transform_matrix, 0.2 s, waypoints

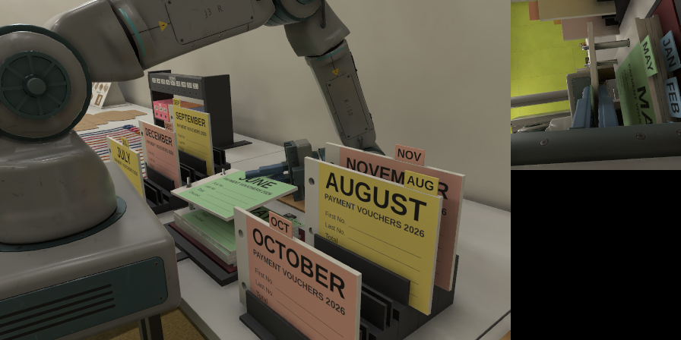R 406 158 103, -90 42 -12, 11 -6 -99, 6. Base. Camera 73 -509 364, 43 85 -31, 88 -47 -5
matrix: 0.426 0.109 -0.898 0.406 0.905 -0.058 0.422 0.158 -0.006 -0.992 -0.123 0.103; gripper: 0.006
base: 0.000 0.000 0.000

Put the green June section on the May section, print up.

matrix: 0.426 0.115 -0.897 0.406 0.905 -0.042 0.424 0.157 0.011 -0.993 -0.122 0.080; gripper: 0.000
